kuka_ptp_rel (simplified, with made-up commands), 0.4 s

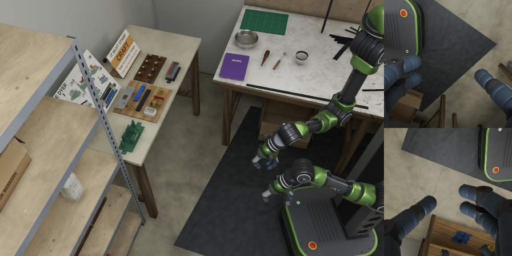R joints -28 -1 117 -18 -77 -153, 476 -50 956, 4 3 -100, -100 1 -4, 27, tips 0 -22 145, 12 21 146, -12 21 146. L joints -21 -6 118 -13 -74 -160, 458 99 927, -1 -2 -100, 100 0 -1, 64, tips 0 41 145, 12 -40 146, -12 -40 146. Torso joints 692. Base. Camera 846 709 2369, -5 -58 -81, -99 14 -4

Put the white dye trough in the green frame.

R: PTP_REL {A1 -0.19, A2 -0.08, A3 -0.08, A4 -0.28, A5 -0.20, A6 -0.14}
R: GRIP(26.7)
L: PTP_REL {A1 -0.09, A2 -0.06, A3 0.13, A4 -0.08, A5 -0.07, A6 -0.16}
L: GRIP(64.2)
